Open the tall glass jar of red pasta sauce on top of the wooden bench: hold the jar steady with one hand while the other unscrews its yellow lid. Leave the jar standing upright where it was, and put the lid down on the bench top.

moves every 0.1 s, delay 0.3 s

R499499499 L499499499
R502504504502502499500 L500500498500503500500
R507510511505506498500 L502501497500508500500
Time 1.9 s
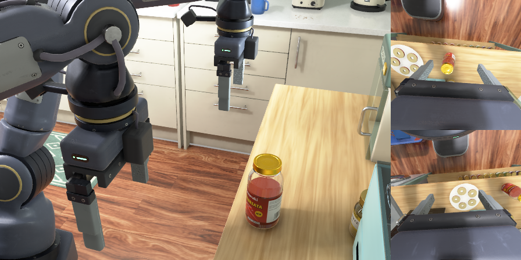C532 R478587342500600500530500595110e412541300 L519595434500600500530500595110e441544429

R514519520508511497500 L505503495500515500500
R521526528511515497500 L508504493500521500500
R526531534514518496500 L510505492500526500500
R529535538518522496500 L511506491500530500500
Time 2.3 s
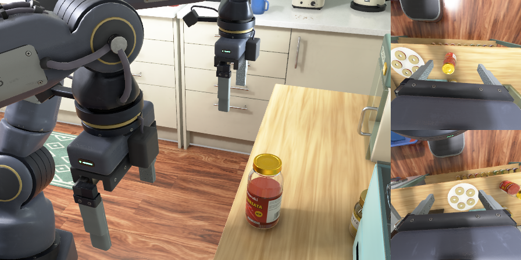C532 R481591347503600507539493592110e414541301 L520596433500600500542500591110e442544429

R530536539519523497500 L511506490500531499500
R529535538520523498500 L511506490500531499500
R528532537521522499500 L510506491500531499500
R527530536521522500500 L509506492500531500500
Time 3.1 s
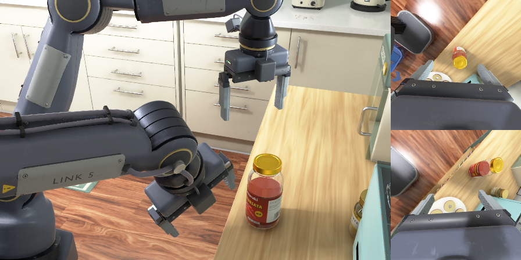C532 R506619378525584548581455537110e429548308 L530602427500600500597500525110e452548428

R521521527523519504500 L508506493500531499500
R519519524524517505500 L507506493500531499500
R518518523525517505500 L506507493500531500500
R517516520525516505500 L506506494500531500500
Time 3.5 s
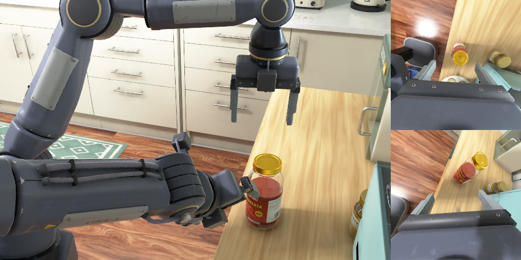C532 R516630391537567564589454497110e439556308 L534605424500600500598500478084e456550428

R515514519525515505500 L506506495500531500500
R513511517525514505500 L505506495500531500500
R511509514525512506500 L504506495500529500500
R510506511523510505500 L503505496500526500500
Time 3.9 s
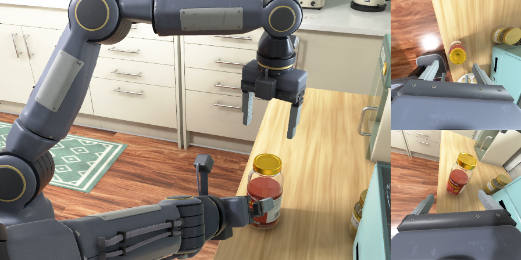C532 R524638400549545574587469461110e455576299 L537609421500600500577500436084e459553429

R508503507519508503500e513570487 L502504497500521500500
R505502505515505502500e506554493 L501502498500516499500
R503501503510503502500e503540498 L500501498500511499500
R501500502506502501500 L499501498500506500500
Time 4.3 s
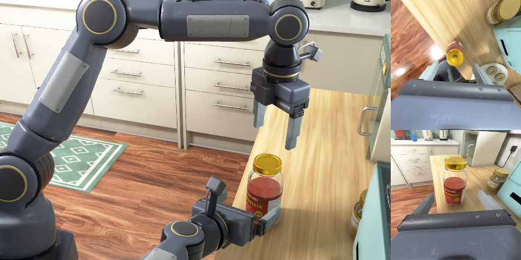C532 R529642405559525577580492441110e466608290 L540611420500600500547500412084e461554429

R500500501503501500500 L499500499500503500500
R499500500
hold
hold
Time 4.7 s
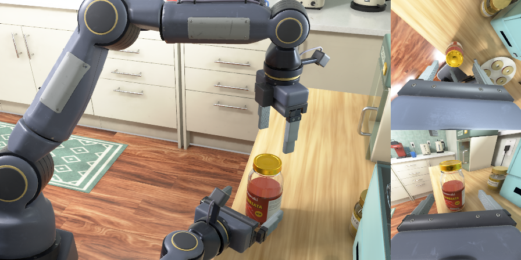C532 R530642407561518577578500438110e466620289 L540612419500600500536500407084e462555430

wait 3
R497498499 L498498498
L497498498
hold
hold
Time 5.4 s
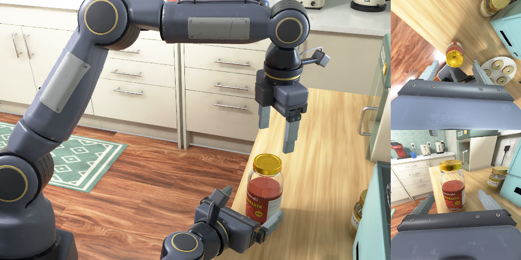C532 R530642407561518577578500438110e466620289 L540612419500600500536500407084e462555430

R499500501 L499500500
R502503508 L496503500
R506506517501500500500 L494508499
R512509526 L493512500
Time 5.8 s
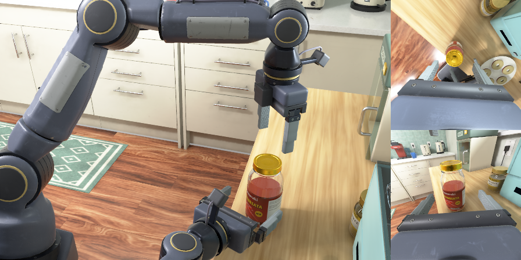C532 R530642407561518577578500438110e466620289 L540612419500600500536500407084e461555430

R517509529 L494515500
R517507526 L496514499
R515505522500500500482 L497512499
R510502514 L498508499
